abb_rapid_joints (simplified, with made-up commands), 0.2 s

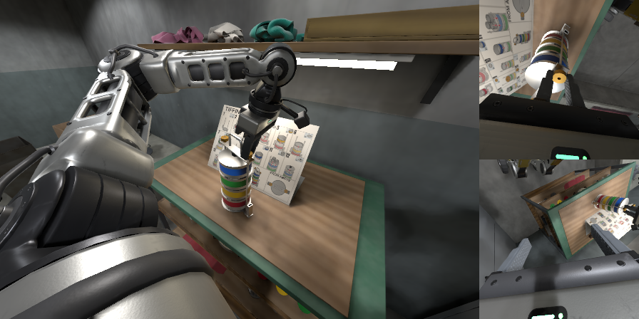R joints 143 89 -86 124 -35 103 -127, 222 -260 1268, 11 52 -85, -13 85 50, 110. L joints 127 64 -111 118 -77 107 -25, 352 318 1123, -6 25 -97, -97 -25 0, 23. Torso joints 463. Base. Head 49 35. Camera 98 66 1352, 54 61 -58, 75 -66 0
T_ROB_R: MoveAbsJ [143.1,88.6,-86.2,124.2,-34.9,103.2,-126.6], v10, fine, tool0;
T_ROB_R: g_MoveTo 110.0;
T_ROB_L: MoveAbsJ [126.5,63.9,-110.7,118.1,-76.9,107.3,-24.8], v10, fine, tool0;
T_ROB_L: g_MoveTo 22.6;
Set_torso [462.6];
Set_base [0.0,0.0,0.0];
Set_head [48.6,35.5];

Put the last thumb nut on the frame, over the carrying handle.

T_ROB_L: MoveAbsJ [126.5,64.0,-110.6,118.2,-76.8,107.3,-24.8], v10, fine, tool0;
T_ROB_L: g_MoveTo 0.1;
Set_head [48.5,35.5];
